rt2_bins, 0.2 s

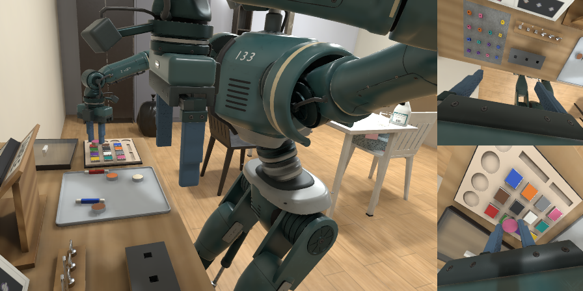R 409 -448 60, 0 1 -100, -77 63 1, 32. L 333 316 309, 0 0 -100, 0 -100 0, 110. Base. Camera 428 661 455, -38 -86 -34, -92 37 9

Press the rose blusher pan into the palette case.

0 133 93 127 128 126 106 200 128 128 128 128 128 128 0 128 128 128
